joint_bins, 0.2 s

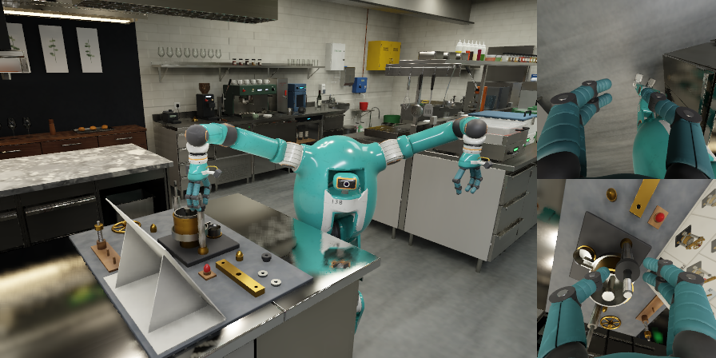R joints 119 95 -110 62 110 -98 13, 410 -610 218, 0 -1 -100, 90 -43 1, 46, tips 0 -32 145, 12 31 147, -12 31 147. L joints 128 99 -104 109 -65 96 -42, 364 385 217, -1 0 -100, 27 -96 0, 40, tips 0 29 145, 12 -28 146, -12 -28 146. Torso joints 486. Base. Camera 1555 -508 658, -95 11 -30, 11 99 0

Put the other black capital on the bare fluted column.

131 127 124 127 129 128 127 93 128 128 128 128 128 128 128 128 128 128 128 128 128 128 128 128 81 128 128 128 128 128 128 128 128 128 128 128 128 128
